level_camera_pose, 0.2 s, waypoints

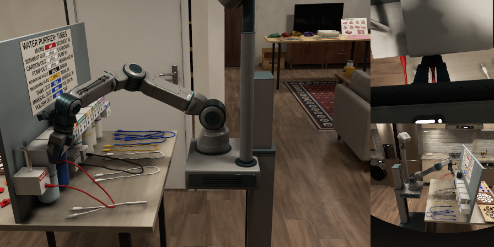R -499 570 1267, -34 94 3, 10 0 99, 13. Base. Camera 768, -1 33 94, 100 4 0
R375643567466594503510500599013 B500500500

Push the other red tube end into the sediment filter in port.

R376642567466594503510500599000
